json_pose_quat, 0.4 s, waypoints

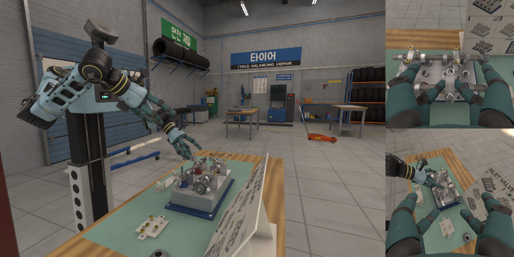R 592 -257 400, 29 72 -63, 93 -37 0, 112, tips 19 -66 131, 19 66 131, -19 29 131, -19 -29 131. L 597 -21 208, 71 1 -71, 1 -100 0, 112, tips 19 66 131, 19 -63 131, -19 -14 134, -19 15 133. Base. Camera 961 -772 463, -42 89 -17, 91 42 -1
{"right": {"position": [0.592, -0.257, 0.400], "rotation": [0.242, -0.746, -0.507, -0.357], "gripper": 0.112, "thumb": [0.019, -0.066, 0.131], "index": [0.019, 0.066, 0.131], "middle": [-0.019, 0.029, 0.131], "ring": [-0.019, -0.029, 0.131]}, "left": {"position": [0.597, -0.021, 0.208], "rotation": [0.003, -0.924, -0.006, -0.382], "gripper": 0.112, "thumb": [0.019, 0.066, 0.131], "index": [0.019, -0.063, 0.131], "middle": [-0.019, -0.014, 0.134], "ring": [-0.019, 0.015, 0.133]}, "base": [0.000, 0.000, 0.000]}

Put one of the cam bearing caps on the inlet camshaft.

{"right": {"position": [0.592, -0.256, 0.400], "rotation": [0.242, -0.746, -0.508, -0.357], "gripper": 0.111}, "left": {"position": [0.597, -0.023, 0.207], "rotation": [0.003, -0.925, -0.006, -0.381], "thumb": [0.019, 0.066, 0.130], "middle": [-0.019, 0.001, 0.129], "ring": [-0.019, 0.001, 0.129]}}
